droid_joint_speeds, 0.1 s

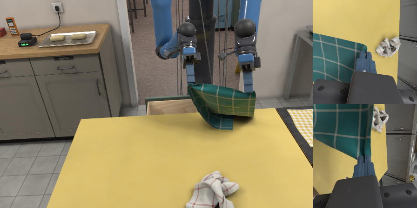R joints -21 -5 135 -16 -83 -74, 506 -117 1015, 77 0 -64, 64 0 77, 2. L joints -18 20 112 -10 -98 83, 607 82 1017, 57 0 -82, 77 -36 53, 1. Torso joints 680. Base. Camera 1492 -210 1547, -84 -4 -54, -1 100 -7

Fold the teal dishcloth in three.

[0.02, 0.56, -0.09, 0.02, -0.38, -0.15, 0.97, 0.16, 0.05, 0.32, 0.04, -0.01, 0.17, 0.98, 0.000, 0.000, 0.000, 0.00]
